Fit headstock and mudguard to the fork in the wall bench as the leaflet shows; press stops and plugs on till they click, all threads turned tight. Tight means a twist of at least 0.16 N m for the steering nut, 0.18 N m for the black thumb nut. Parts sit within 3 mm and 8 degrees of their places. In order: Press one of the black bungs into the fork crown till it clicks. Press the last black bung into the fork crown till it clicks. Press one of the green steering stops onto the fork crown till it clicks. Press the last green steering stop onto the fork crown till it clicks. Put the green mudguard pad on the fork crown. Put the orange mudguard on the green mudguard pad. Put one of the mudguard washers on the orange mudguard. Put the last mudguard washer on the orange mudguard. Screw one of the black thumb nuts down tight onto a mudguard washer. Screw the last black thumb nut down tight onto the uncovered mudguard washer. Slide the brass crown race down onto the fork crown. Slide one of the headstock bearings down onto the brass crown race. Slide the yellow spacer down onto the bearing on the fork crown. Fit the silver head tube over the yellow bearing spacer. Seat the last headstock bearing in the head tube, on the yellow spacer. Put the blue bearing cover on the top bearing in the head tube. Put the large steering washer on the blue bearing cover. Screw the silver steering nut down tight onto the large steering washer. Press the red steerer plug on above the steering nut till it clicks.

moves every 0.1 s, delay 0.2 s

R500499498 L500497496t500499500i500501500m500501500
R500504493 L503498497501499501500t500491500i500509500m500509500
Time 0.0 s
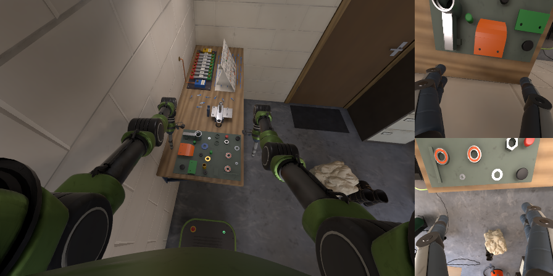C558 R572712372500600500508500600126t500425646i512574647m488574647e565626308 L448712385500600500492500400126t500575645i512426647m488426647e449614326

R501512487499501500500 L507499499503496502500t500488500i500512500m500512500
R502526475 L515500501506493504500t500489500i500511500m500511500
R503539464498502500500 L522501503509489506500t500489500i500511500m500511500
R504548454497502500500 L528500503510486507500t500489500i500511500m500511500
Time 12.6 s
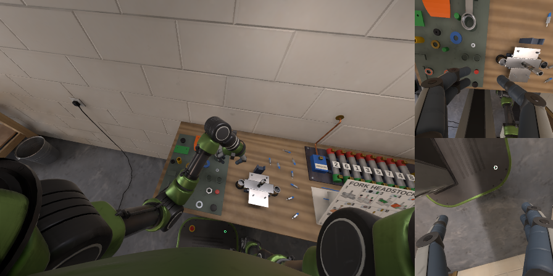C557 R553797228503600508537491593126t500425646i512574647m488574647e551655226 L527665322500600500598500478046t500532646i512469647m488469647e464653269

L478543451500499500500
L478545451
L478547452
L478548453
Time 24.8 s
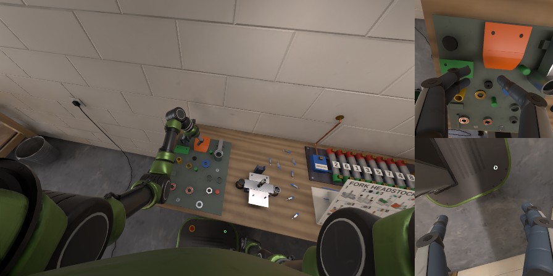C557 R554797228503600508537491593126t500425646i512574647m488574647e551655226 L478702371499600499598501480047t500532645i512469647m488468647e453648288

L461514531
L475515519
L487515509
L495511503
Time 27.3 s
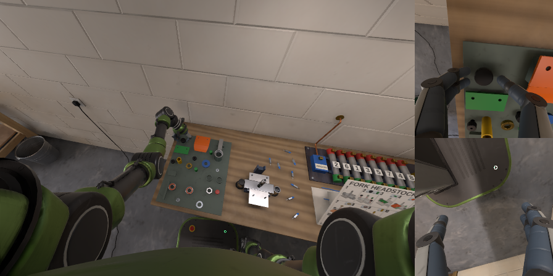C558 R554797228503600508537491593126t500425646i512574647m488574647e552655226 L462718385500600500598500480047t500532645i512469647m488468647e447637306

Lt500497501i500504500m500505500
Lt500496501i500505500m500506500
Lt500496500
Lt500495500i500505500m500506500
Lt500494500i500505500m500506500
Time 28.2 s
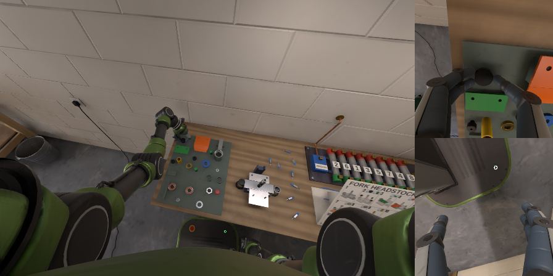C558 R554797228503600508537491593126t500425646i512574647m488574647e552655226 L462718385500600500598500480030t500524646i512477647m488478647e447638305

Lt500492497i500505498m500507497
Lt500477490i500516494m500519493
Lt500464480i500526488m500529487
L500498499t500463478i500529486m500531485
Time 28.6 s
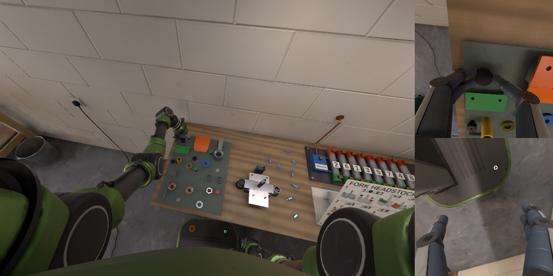C557 R554797228503600508537491593126t500425646i512574647m488574647e552655226 L462718385500600500598500480027t500523646i512479647m488479647e447638305

L500494499t500464479m500532485
L502489499t500466481i500530486
L511481498
L523475497
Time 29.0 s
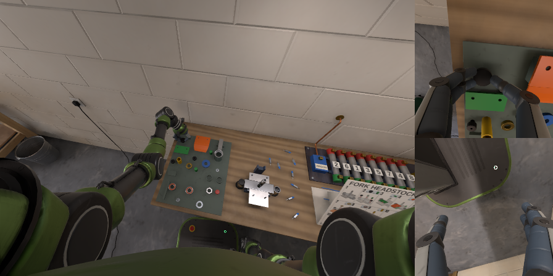C558 R554797228503600508537491593126t500425646i512574647m488574647e552655226 L462717385500600500598500480023t500519644i512479646m488480647e447638305

L540472496500499500500
L554471495
L564473493500498501500
L569476491
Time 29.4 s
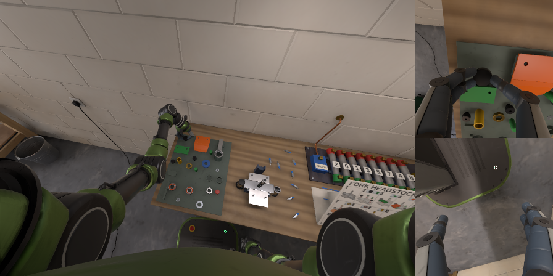C558 R554797228504600508537491593126t500425646i512574647m488574647e552655226 L467712385500600501598500480023t500520644i512480646m488480647e449640303

L571479488500498501500
L571480486500498500500
L571482483
L570483481500498500500
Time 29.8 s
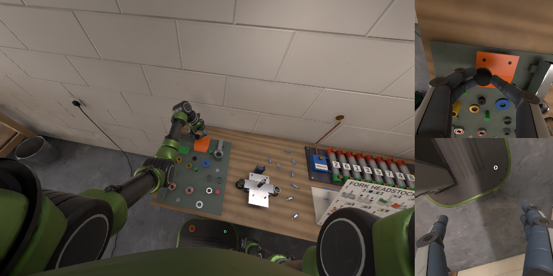C558 R553797228503600508537491593126t500425646i512574647m488574647e551655226 L487704383499600500598502482023t500520644i512480646m488480647e456641301

L570485478
L569486475500498500500
L569486473
L568487470500498500500
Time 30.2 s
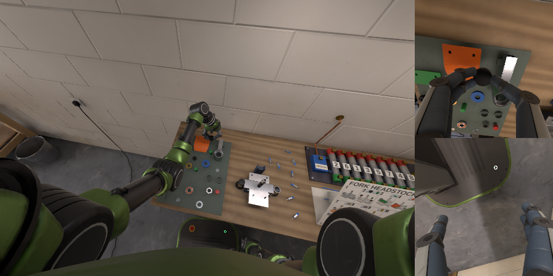C557 R553797228503600508537491593126t500425646i512574647m488574647e551655226 L508699378498600500599502484023t500520644i512480646m488480647e465641298

L566488467
L565489465501498500500
L563490462
L562491460501498500500
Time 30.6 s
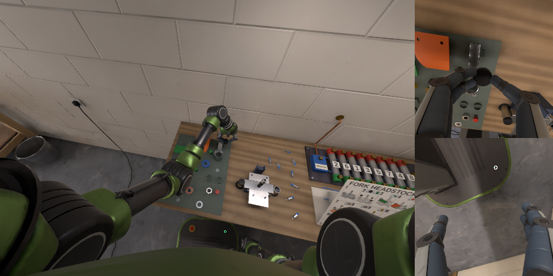C557 R553797228503600508537491593126t500425646i512574647m488574647e551655226 L532695368497600500599503486023t500520644i512480646m488480647e473641295

L560492457500498500500
L559493454t500467482i500531485m500533484
L557494452500498500500
L555495449
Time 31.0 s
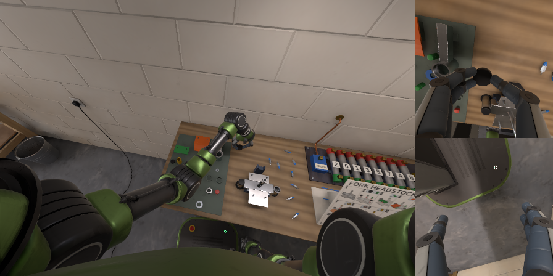C557 R553797228503600508537491593126t500425646i512574647m488574647e551655226 L548693358497600501599503488023t500520644i512480646m488480647e480640291

L552497447500498500500
L550498445
L548500443500498500500
L547501442
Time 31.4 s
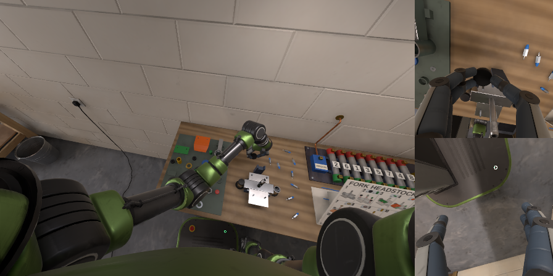C557 R553797228503600508537491593126t500425646i512574647m488574647e551655226 L568691341496600501599504490023t500520644i512480646m488480647e487640286

L545504441500498500500
L543507440
L540512439500498500500
L536518441
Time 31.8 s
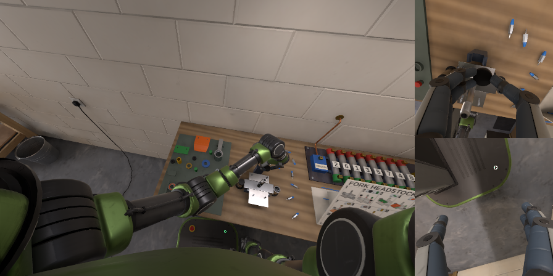C557 R553797228503600508537491593126t500425646i512574647m488574647e551655226 L581692326496600501600504491023t500520644i512480646m488480647e494639279

L528524450500499500500
L519528463500499500500
L511526478
L505521489
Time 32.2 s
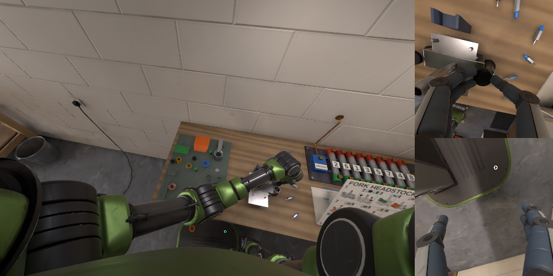C557 R553797229503600508537491593126t500425646i512574647m488574647e551655226 L593698307495600501600505493023t500520644i512480646m488480647e499638273

L501514496
L499508499
L499504499t500467483
hold
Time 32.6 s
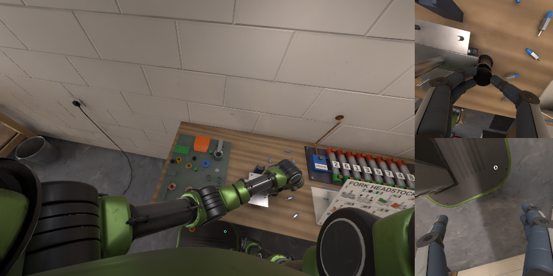C557 R553797228503600508537491593126t500425646i512574647m488574647e551655226 L595704304495600501600505494023t500520644i512480646m488480647e501636271

L499500499
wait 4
L498500500
hold
hold
L498499499
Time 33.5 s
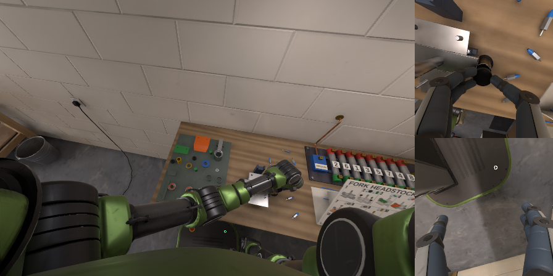C557 R553797228503600508537491593126t500425646i512574647m488574647e551655226 L595705304495600501600505493023t500520644i512480646m488480647e501637271

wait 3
L499501500499500500500
L499502501498500499500
L499505501t500468484i500531484m500533483
L499507500
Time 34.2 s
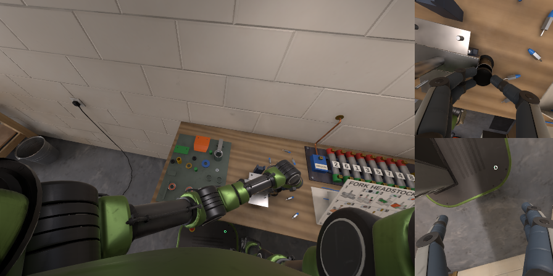C557 R553797228503600508537491593126t500425646i512574647m488574647e551655226 L595705304495600500600505493023t500520644i512480646m488480647e501637271

L499509499
L499510499
L499513499
L499516499
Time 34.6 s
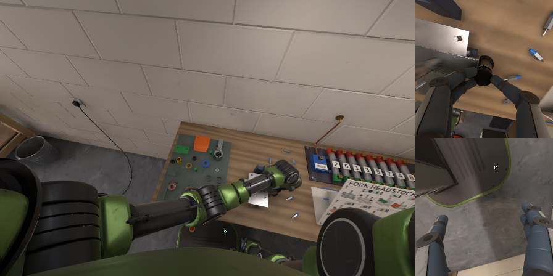C557 R553797228503600508537491593126t500425646i512574647m488574647e551655226 L595707304496600499600504493023t500520644i512480646m488481646e501636272

L499517499
L498520499
L498521499t500465480i500529488m500531486
L498519499
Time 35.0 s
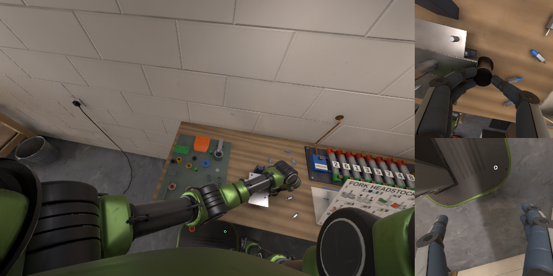C557 R553797229503600508537491593126t500425646i512574647m488574647e551655227 L596710304496600499600504493023t500520644i512480645m488480646e503635273

L497510499
L496500499
L496499499
L497499499
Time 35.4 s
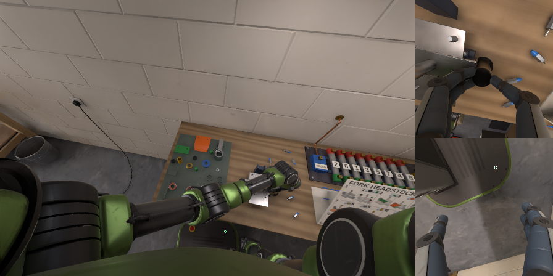C557 R554797229504600508537491593126t500425646i512574647m488574647e552656228 L597710305496600499600503494023t500518643i512478645m488479646e505635274

hold
hold
L497500499
hold
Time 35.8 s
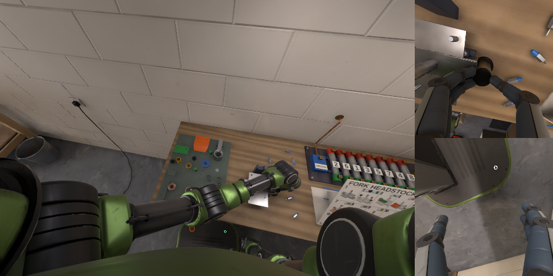C557 R553797228503600508537491593126t500425646i512574647m488574647e551655226 L595710304495600499600505493023t500519643i512479646m488479646e502636272

Lt500473487i500523492m500524491
L498500499t500490497i500508498m500509498
L498499499t500501500i500499500m500499500
L498497499t500502500i500498500m500498500
L498493499t500502500i500497500m500497500
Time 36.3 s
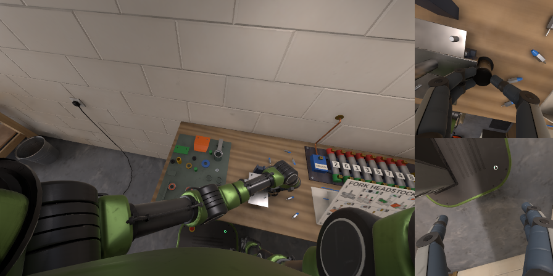C557 R553797228503600508537491593126t500425646i512574647m488574647e551655226 L595710304496600499600504493025t500520644i512479646m488479647e502636272

L499482499t500503500i500496500m500496500
L499469499t500507500i500493500m500493500
L498452499t500507501
L495439500
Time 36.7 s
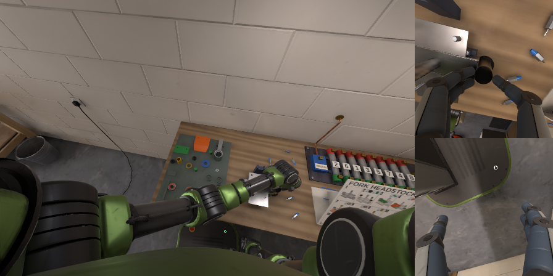C557 R553797228503600508537491593126t500425646i512574647m488574647e551655226 L595707304496600499600504493032t500524644i512475646m488476647e501636272

L484434503500501500500
L470436508500502500500
L452450512500503500500t500501500
L439464516500504500500
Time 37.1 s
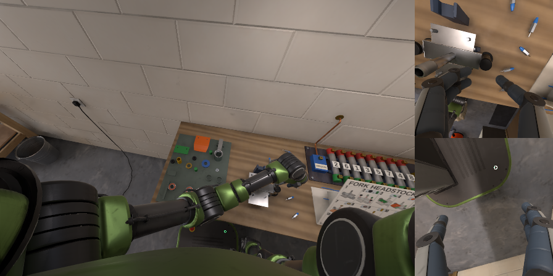C557 R553797228503600508537491593126t500425646i512574647m488574647e551655226 L593690304496600499600503493043t500530645i512470646m488471647e499638272

L430480518500504500500
L426490520500504500500
L424499520500504500500
L424505520500504500500
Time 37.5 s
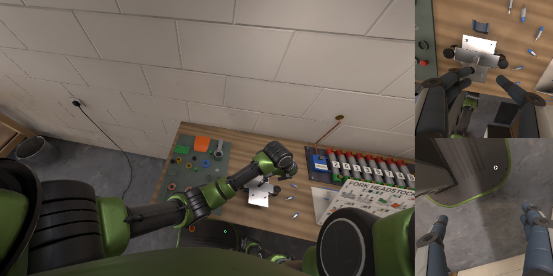C557 R553797228503600508537491593126t500425646i512574647m488574647e551655226 L576679309497600499599503489044t500531645i512470646m488470647e489644271

L424509520500504500500
L425512520500504500500
L425515520500504500500
L426517519500504500500
